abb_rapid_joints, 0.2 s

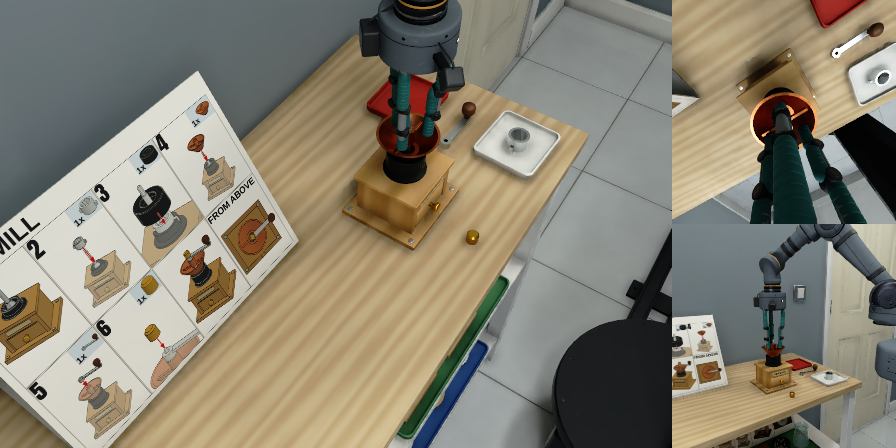R joints -10 -23 33 95 -17 62 5, 543 235 166, -1 -1 -100, 18 -98 0, 38. Torso joints 777. Camera 220 864 864, 35 -49 -80, -82 -58 -1
MoveAbsJ [-9.7,-22.7,33.1,94.6,-16.7,62.0,5.3], vmax, fine, tool0;
g_MoveTo 37.7;
Set_torso [777.3];

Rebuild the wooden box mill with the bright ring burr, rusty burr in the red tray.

MoveAbsJ [-9.7,-22.8,33.1,94.6,-16.6,61.8,5.3], vmax, fine, tool0;
g_MoveTo 10.1;
